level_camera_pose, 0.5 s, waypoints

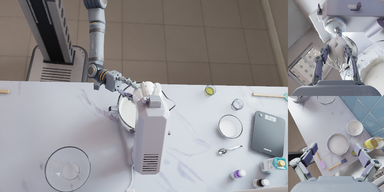R -691 939 306, 58 77 -26, -51 9 -85, 106. L 83 983 417, 72 -41 -56, -4 79 -62, 44. Camera 2082, 11 92 38, 99 -12 0
R327735327558577474449509415106 L521746354572459444496579438044

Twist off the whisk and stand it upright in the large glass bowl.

R327735326558577474449509415106 L521746354572459444496578438000
